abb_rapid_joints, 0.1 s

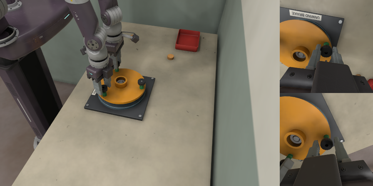R joints -13 30 37 97 -1 16 27, 396 -112 102, -1 -1 -100, -22 -97 1, 41. L joints -25 32 34 98 1 16 -151, 380 42 102, 0 0 -100, -8 100 0, 30. Torso joints 836. Base. Camera 757 -650 737, -25 64 -73, 93 36 0
T_ROB_R: MoveAbsJ [-13.0,29.8,37.1,97.5,-1.0,16.0,26.9], vmax, fine, tool0;
T_ROB_R: g_MoveTo 41.3;
T_ROB_L: MoveAbsJ [-24.7,31.8,34.2,98.3,0.7,15.6,-151.3], vmax, fine, tool0;
T_ROB_L: g_MoveTo 30.3;
Set_torso [835.9];
Set_base [0.0,0.0,0.0];

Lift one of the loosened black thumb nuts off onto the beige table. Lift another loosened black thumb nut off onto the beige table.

T_ROB_R: MoveAbsJ [-13.1,29.8,37.0,97.8,-1.6,15.8,3.5], vmax, fine, tool0;
T_ROB_R: g_MoveTo 1.3;
T_ROB_L: MoveAbsJ [-24.8,31.8,34.1,98.3,0.6,15.6,-127.2], vmax, fine, tool0;
T_ROB_L: g_MoveTo 0.8;
Set_base [0.0,-0.1,0.0];
